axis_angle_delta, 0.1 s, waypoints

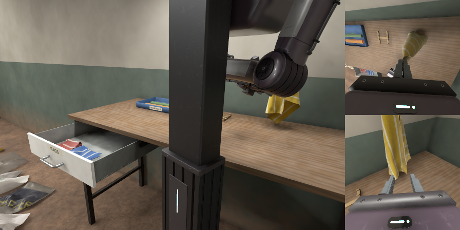R 363 24 1048, 87 -22 -44, -24 -97 0, 43. L 501 4 1252, -10 27 -96, 17 -94 -28, 2. Base. Camera -515 -378 1202, 62 73 -28, 76 -65 0

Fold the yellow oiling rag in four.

right position: 0.0 0.0 0.0; rotation: 0.13 0.34 0.93 0.3
left position: 0.1 0.0 0.1; rotation: -0.41 0.90 0.12 0.2; gripper: 0.0
base: 0.1 0.0 0.0
